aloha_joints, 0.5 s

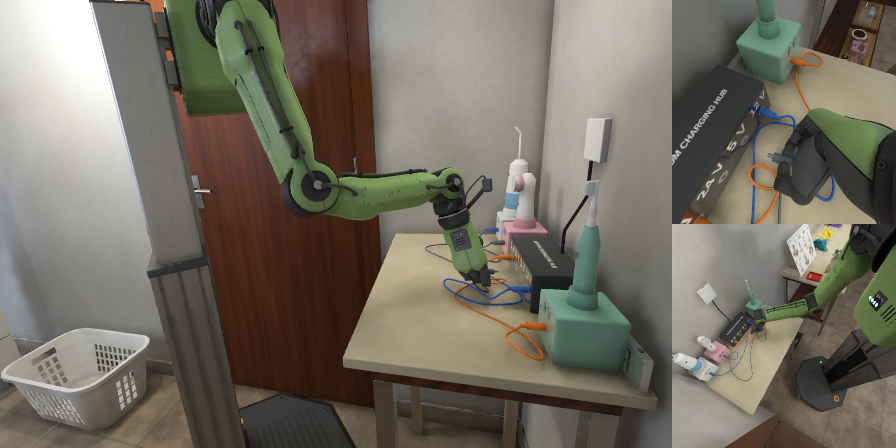R joints 6 17 83 -78 138, 491 -335 38, 60 17 -78, -48 -70 -53, 2, tips 17 34 107, 18 56 109, 6 44 65, -10 42 58. Torso joints 870. Base. Camera -56 -829 373, 37 89 -27, 91 -40 -9
[0.098, 0.291, 1.454, -1.354, 2.410, 0.02, 0.017, 0.034, 0.107, 0.018, 0.056, 0.109, 0.006, 0.044, 0.065, -0.010, 0.042, 0.058, 0.870, 0.000, 0.000, 0.000]

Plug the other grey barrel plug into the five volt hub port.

[0.131, 0.285, 1.381, -1.330, 2.447, 0.00, 0.017, 0.039, 0.105, 0.019, 0.051, 0.106, 0.006, 0.044, 0.066, -0.010, 0.042, 0.059, 0.870, 0.000, 0.000, 0.000]
